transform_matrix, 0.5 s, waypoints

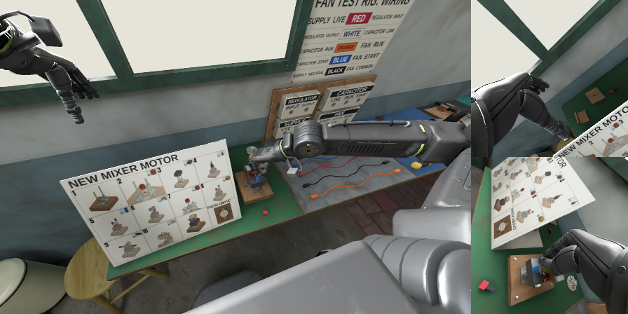R 399 -193 959, 0 1 -100, 66 75 1, 0, tips 21 36 102, 21 42 106, 7 54 108, -9 36 47, -18 36 42. L 500 180 1218, 0 0 -100, -100 0 0, 81, tips 13 10 103, 18 -89 104, 3 -90 105, -11 -90 102, -24 -88 86. Base. Camera 128 -21 1389, 63 -21 -75, -31 -95 0
right matrix: -0.749 0.663 0.001 0.399 0.663 0.749 0.007 -0.193 0.004 0.006 -1.000 0.959; gripper: 0.000; thumb: 0.021 0.036 0.102; index: 0.021 0.042 0.106; middle: 0.007 0.054 0.108; ring: -0.009 0.036 0.047; little: -0.018 0.036 0.042
left matrix: 0.001 -1.000 -0.003 0.500 -1.000 -0.001 -0.002 0.180 0.002 0.003 -1.000 1.218; gripper: 0.081; thumb: 0.013 0.010 0.103; index: 0.018 -0.089 0.104; middle: 0.003 -0.090 0.105; ring: -0.011 -0.090 0.102; little: -0.024 -0.088 0.086
base: 0.000 0.000 0.000

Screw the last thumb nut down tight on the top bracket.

right matrix: -0.746 0.666 -0.003 0.398 0.666 0.746 0.002 -0.197 0.003 0.000 -1.000 0.971; gripper: 0.027; thumb: 0.013 0.017 0.104; index: 0.019 0.061 0.106; middle: 0.007 0.061 0.105; ring: -0.009 0.034 0.052; little: -0.017 0.033 0.048
left matrix: 0.001 -1.000 -0.003 0.499 -1.000 -0.001 0.000 0.178 0.000 0.003 -1.000 1.219
